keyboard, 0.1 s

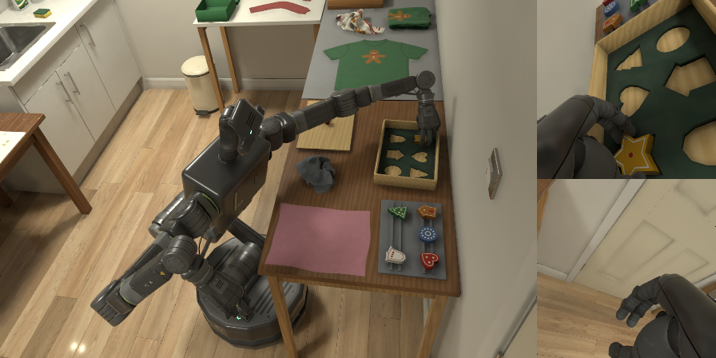R -229 1042 558, 0 100 0, 87 0 -49, 25, tips 15 26 125, 24 67 126, 6 67 125, -10 40 66, -21 39 59. L 437 1203 1302, 0 100 0, -3 0 100, 41, tips 14 -18 124, 24 -74 125, 5 -74 125, -10 -43 56, -22 -42 51. Base. Camera 1232, -10 72 69, 99 14 0

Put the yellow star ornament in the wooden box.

L> z13 thumb 0 1 0 index 0 -1 0 middle 1 -2 0 ring 0 -1 2
